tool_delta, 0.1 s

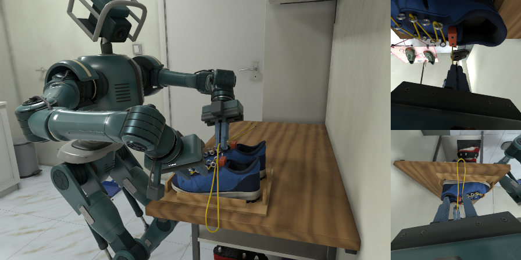R -9 265 608, 39 67 64, -92 30 25, 30. L 63 258 773, -9 77 -63, 89 -23 -40, 4. Base. Camera 435, -1 27 96, 100 3 0

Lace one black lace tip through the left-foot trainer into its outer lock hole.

R505502493 L505498496503503475496 B500500500
